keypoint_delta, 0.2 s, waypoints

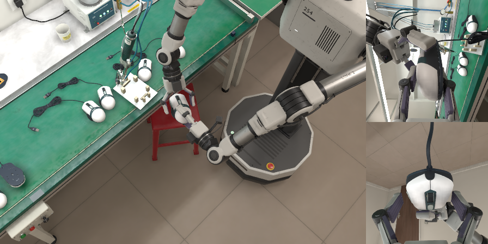R 36 1233 664, 22 79 -58, 94 -1 33, 92. L 37 1229 648, -63 1 77, 2 100 0, 38. Camera 1532, 3 90 44, 100 -4 0

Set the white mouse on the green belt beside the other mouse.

R501504498500500499500500499 L500500500500494500500505500
